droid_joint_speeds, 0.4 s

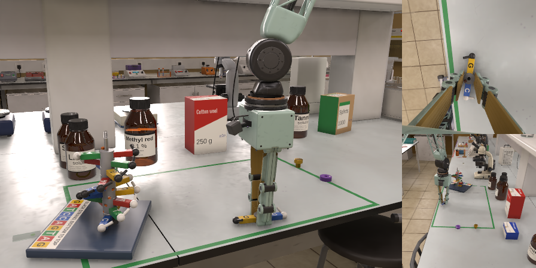R joints 27 43 116 0 21 -15, 642 -310 925, 0 0 -100, -21 -98 0, 29. Torso joints 219. Base. Camera 1090 321 1296, -41 -88 -24, -91 42 1

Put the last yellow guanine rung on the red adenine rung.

[-0.02, -0.14, -0.10, -0.01, 0.19, 0.49, 1.00, 0.000, 0.000, 0.000, 0.000]
